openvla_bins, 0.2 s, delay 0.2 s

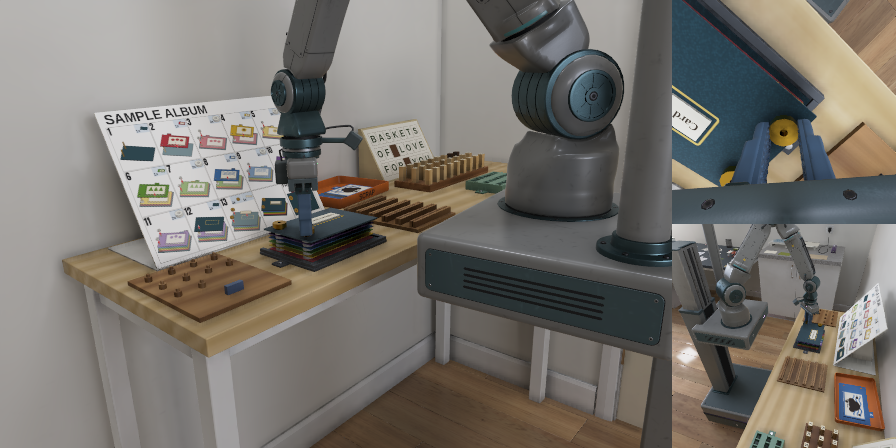R -52 3 926, 4 96 29, 6 29 -96, 23. Base. Camera 338, -4 -96 -29

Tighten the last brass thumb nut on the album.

128 125 130 130 128 128 0 128 128 128
